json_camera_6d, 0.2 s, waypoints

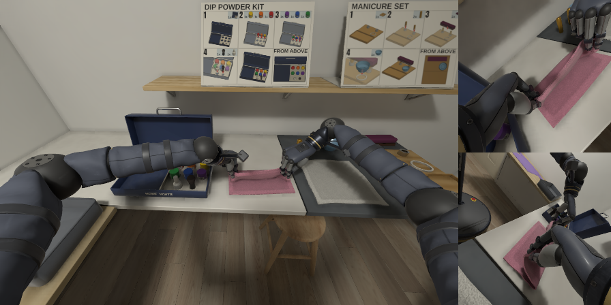R 226 85 617, -17 80 58, -94 4 -33, 0, tips 13 41 125, 23 48 124, 7 52 127, -10 43 56, -22 42 51. L 16 82 620, 17 78 60, -34 62 -71, 0, tips 15 -40 125, 24 -49 125, 6 -51 126, -10 -43 56, -22 -42 51. Base. Head -4 36. Camera 497, 0 -81 -59
{"right": {"position": [0.226, 0.085, 0.617], "rotation": [0.290, 0.604, -0.743, -0.942, 0.040, -0.335], "gripper": 0.000, "thumb": [0.013, 0.041, 0.125], "index": [0.023, 0.048, 0.124], "middle": [0.007, 0.052, 0.127], "ring": [-0.010, 0.043, 0.056], "little": [-0.022, 0.042, 0.051]}, "left": {"position": [0.016, 0.082, 0.620], "rotation": [0.926, 0.076, -0.370, -0.335, 0.616, -0.713], "gripper": 0.000, "thumb": [0.015, -0.040, 0.125], "index": [0.024, -0.049, 0.125], "middle": [0.006, -0.051, 0.126], "ring": [-0.010, -0.043, 0.056], "little": [-0.022, -0.042, 0.051]}, "base": [0.000, 0.000, 0.000], "head": [-0.069, 0.634]}

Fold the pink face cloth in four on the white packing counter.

{"right": {"position": [0.228, 0.111, 0.617], "rotation": [0.290, 0.602, -0.744, -0.941, 0.037, -0.337], "gripper": 0.000, "thumb": [0.022, 0.087, 0.096], "index": [0.017, 0.030, 0.114], "middle": [0.003, 0.026, 0.110], "ring": [-0.010, 0.042, 0.056], "little": [-0.021, 0.042, 0.051]}, "left": {"position": [0.015, 0.107, 0.620], "rotation": [0.926, 0.072, -0.370, -0.334, 0.610, -0.718], "gripper": 0.000, "thumb": [0.022, -0.087, 0.096], "index": [0.016, -0.026, 0.113], "middle": [0.003, -0.028, 0.110], "ring": [-0.010, -0.043, 0.056], "little": [-0.021, -0.042, 0.051]}, "base": [0.000, 0.000, 0.000], "head": [-0.070, 0.634]}
